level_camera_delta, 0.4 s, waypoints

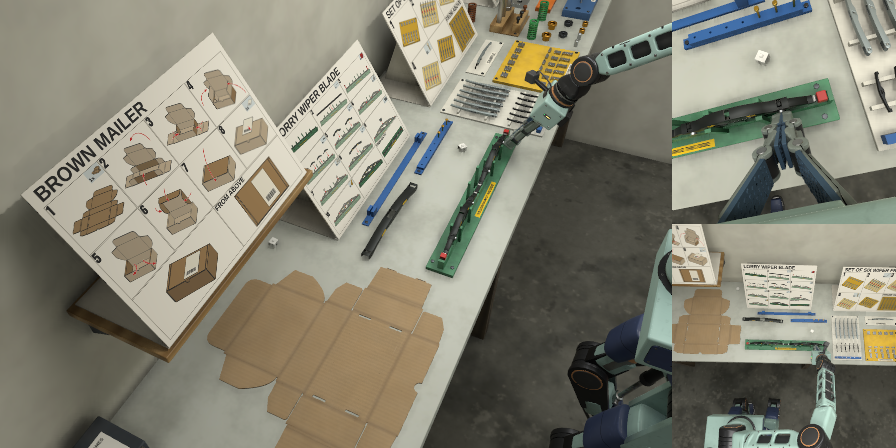R 382 1020 1209, -44 87 22, 45 0 89, 0. Base. Camera 1926, -5 73 68, 100 7 0

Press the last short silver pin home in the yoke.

R505476497501496499500 B500500500
